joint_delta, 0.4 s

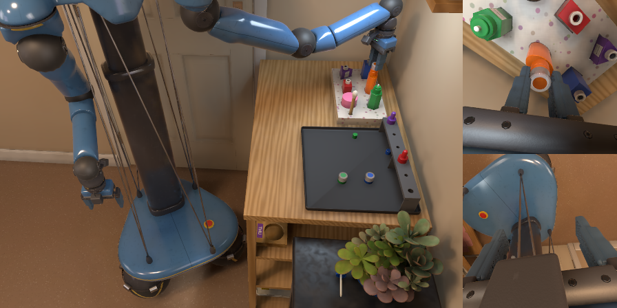R joints 8 -42 128 0 -94 12, 148 -225 727, -14 2 -99, -35 -94 3, 94. L joints 83 56 53 0 -109 6, 160 846 976, 0 0 -100, -100 2 0, 27. Torso joints 637. Base. Camera 1098 -107 1821, -65 25 -72, 40 91 -5

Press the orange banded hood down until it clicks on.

R501500500500500499500 L500498490500511500515 B500500500
